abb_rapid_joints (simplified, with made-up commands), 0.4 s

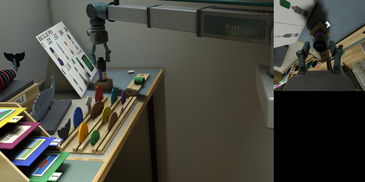R joints 31 92 211 211 1 -92 -168, 808 -452 133, 1 2 -100, -68 -73 -2, 61. Torso joints 681. Base. Camera 259 1172 540, 22 -92 -32, -98 -21 -7
MoveAbsJ [31.1,92.2,211.3,211.3,1.3,-92.0,-168.2], v10, fine, tool0;
g_MoveTo 60.8;
Set_torso [681.3];
Set_base [0.0,0.0,0.0];

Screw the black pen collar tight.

MoveAbsJ [30.8,91.2,211.1,211.1,0.2,-91.0,-169.3], v40, fine, tool0;
Set_base [0.0,0.2,0.0];
